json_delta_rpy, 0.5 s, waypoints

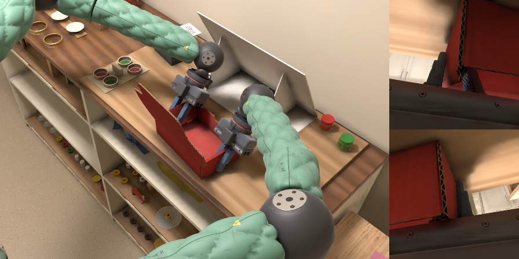R 733 68 31, -59 -9 -81, 13 -99 1, 10. L 705 268 47, -63 -15 -76, 17 -98 5, 27. Base. Camera 305 -531 939, 35 59 -72, 87 -50 1

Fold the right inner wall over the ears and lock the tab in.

{"right": {"position": {"x": -3.5, "y": -1.5, "z": -13.7}, "rotation": {"roll": -1.0, "pitch": 3.5, "yaw": 0.4}, "grip": 0.08}, "left": {"position": {"x": -1.0, "y": 7.6, "z": -7.5}, "rotation": {"roll": 3.0, "pitch": 0.7, "yaw": -2.5}, "grip": 0.07}, "base": {"forward": 0.0, "left": -0.1, "turn_left": 0.0}}
